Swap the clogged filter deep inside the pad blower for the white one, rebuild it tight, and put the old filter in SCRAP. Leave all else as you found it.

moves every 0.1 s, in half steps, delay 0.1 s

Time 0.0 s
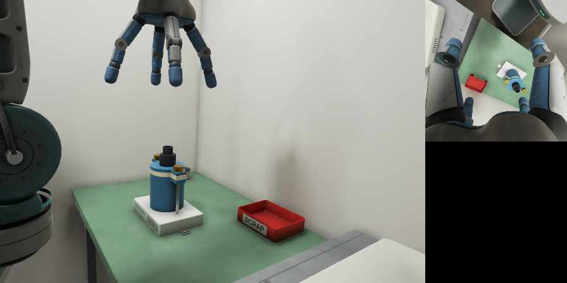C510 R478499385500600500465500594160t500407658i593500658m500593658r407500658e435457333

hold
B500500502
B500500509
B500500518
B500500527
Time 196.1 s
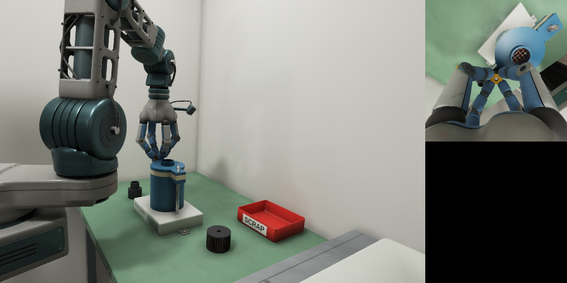C510 R463552455500600500411500454018t500481656i519500656m500518656r482500656e446458391

R500498500500622500500
R500498500500622500500
R500498500500622500500
R500498500500622500500
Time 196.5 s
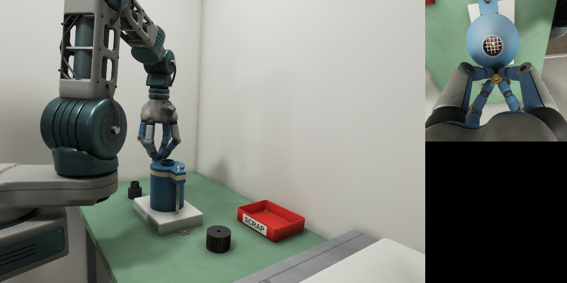C510 R464552455500600500408500539018t500481656i519500656m500518656r482500656e445458391

R500498500500622500500
R500498500500622500500
R498498499500622500500
R498498499500622500500
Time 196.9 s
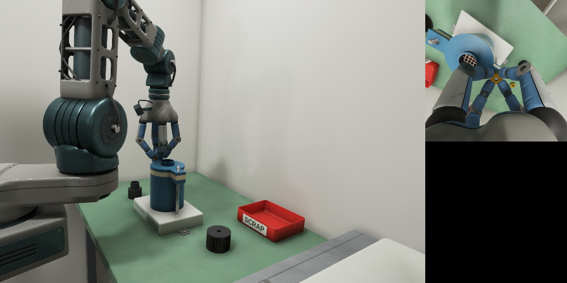C510 R464552455500600500472500596018t500481656i519500656m500518656r482500656e444457392

R500498500500620500500
R499498502500620500500e497500501
R499498502500622500500
R500498500500622500500
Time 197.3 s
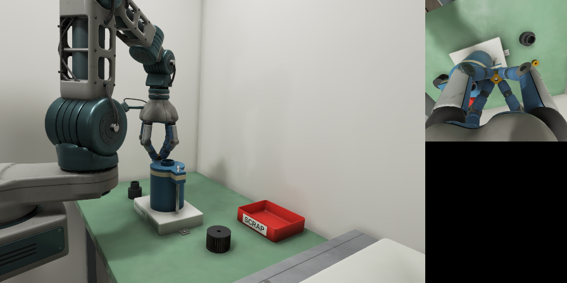C510 R464552455500600500557500582018t500481656i519500656m500518656r482500656e442457393

R499498502500622500500
R499498502500622500500
R499498502500622500500
R499498502500622500500
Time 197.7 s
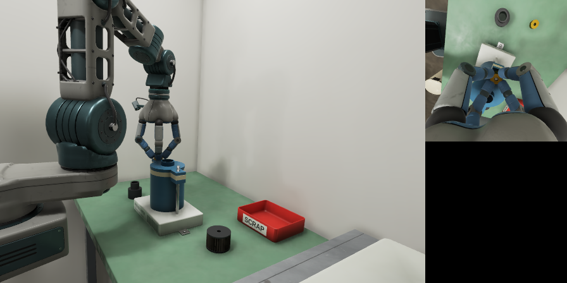C510 R464552455500600500600500508018t500481656i519500656m500518656r482500656e440457394

R499498502501620498500
R500498500501620498500
R500498500500622500500e485500504
R500498500500618500500t500506497i489500494m500488494r511500495
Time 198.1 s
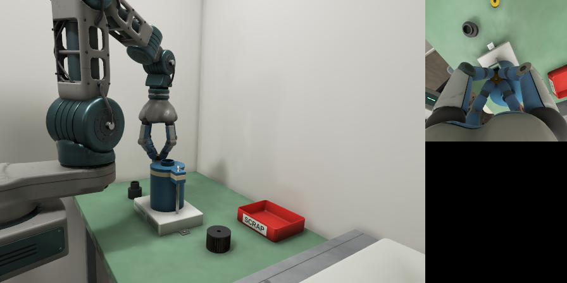C510 R463552455500600500569500428018t500481655i519500656m500518656r482500656e436457395

R500498500500598500500t500502499i496500498m500496498r504500498
R500498500500572500500t500499500i501500500m500501500r499500500
R500498500500538500500t500497500i503500500m500503500r497500500
Rt500495500i505500500m500505500r495500500
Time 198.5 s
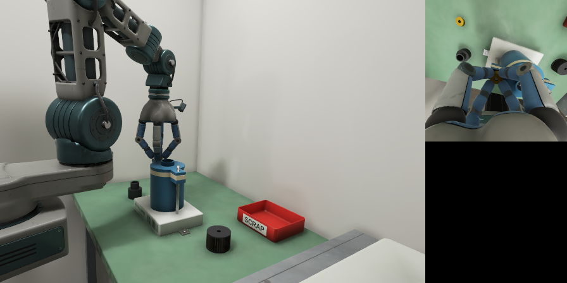C510 R463552455500600500505500400020t500480656i520500656m500520657r481500656e433457397

R500500500t500492501i508500500m500509500r491500500
Ri506500501m500507501
Rt500496501i504500501r495500501
Rt500498501i502500501
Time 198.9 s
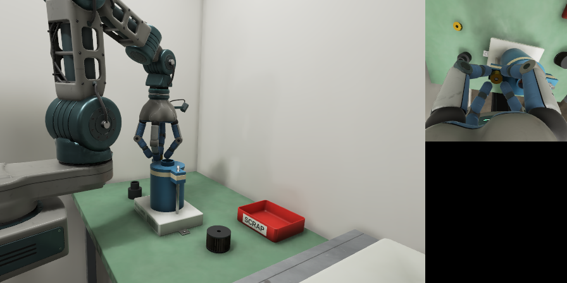C510 R463552455500600500500500400035t500473656i527500656m500527657r473500656e432457397

Rm500501500r499500501
R500502500
hold
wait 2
R501486498
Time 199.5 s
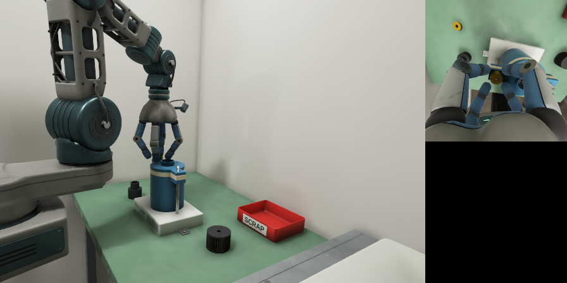C510 R463552455500600500500500400039t500471657i528500657m500529657r471500658e432457397

R500470500
R500448504500494500500
R498436510500482500500
R498448521500460500500
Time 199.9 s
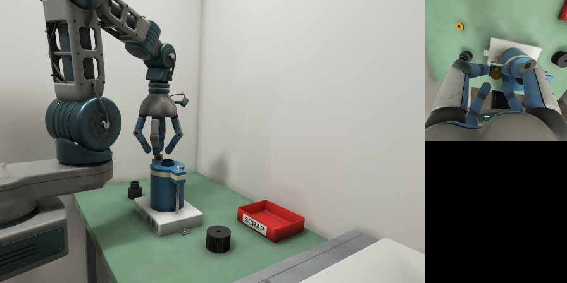C510 R463546455500600500502500400039t500471657i528500657m500529657r471500658e431457395

R497472533500436500500
R497506549498414499500
R495532557500400500500e536498548
R493552558500392500500e537502555
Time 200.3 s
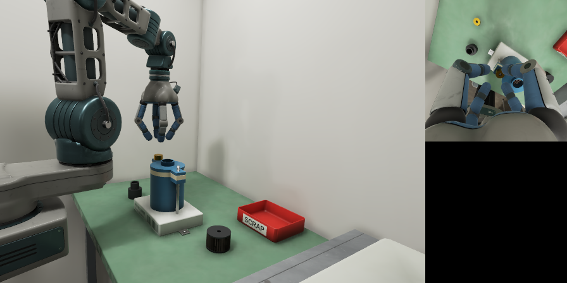C510 R463540462500600500543500410039t500471657i528500657m500529657r471500658e433457398

R495562557500390500500
R494572559502392501500
R492578560502392501500
R494580559502392501500
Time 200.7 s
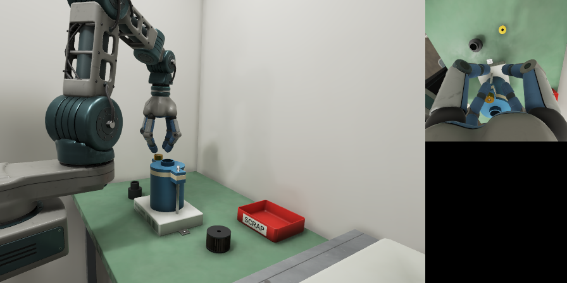C510 R462550472500600499591499458039t500471657i528500657m500529657r471500658e440458412

R494582559502390501500
R494584559503392499500
R493582556503394499500
R494574550502408501500
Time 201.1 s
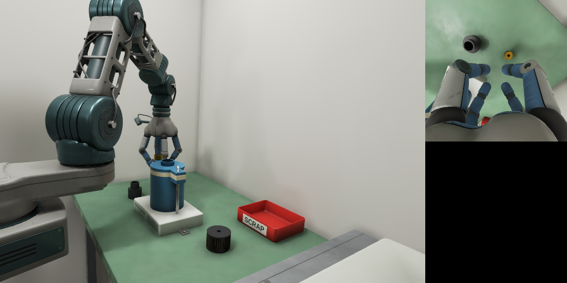C510 R460570487500600499590501544039t500471657i529500657m500529657r471500658e444465429

R496564540502426501500
R498548525503452499500
R499532513503474499500
R498516504
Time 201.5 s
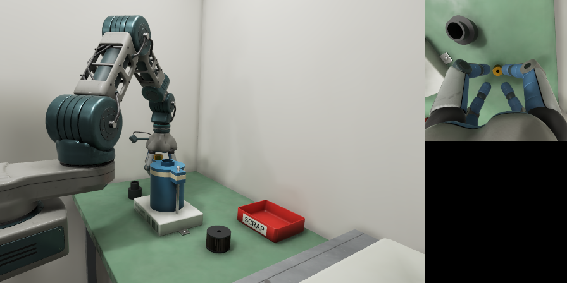C510 R459583495500600500553500585039t500471657i528500657m500529657r471500658e446473440

hold
R501500498500500500500
hold
hold
R500510500
